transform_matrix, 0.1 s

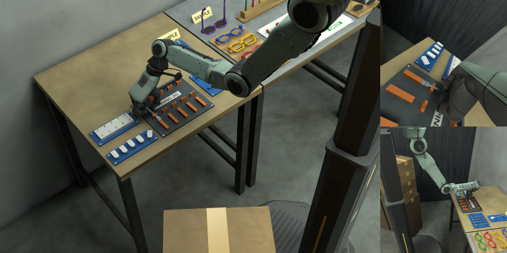R 634 93 10, -2 -7 -100, 31 95 -7, 3, tips 23 40 129, 24 73 130, 8 52 89, -13 49 79. Base. Camera -288 944 1324, 43 -50 -75, -80 -60 -5
matrix: -0.952 0.305 -0.018 0.634 0.306 0.950 -0.067 0.093 -0.003 -0.069 -0.998 0.010; gripper: 0.003; thumb: 0.023 0.040 0.129; index: 0.024 0.073 0.130; middle: 0.008 0.052 0.089; ring: -0.013 0.049 0.079
base: 0.000 0.000 0.000

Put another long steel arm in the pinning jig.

matrix: -0.952 0.305 -0.018 0.634 0.306 0.950 -0.067 0.092 -0.003 -0.069 -0.998 0.017; thumb: 0.022 0.040 0.129
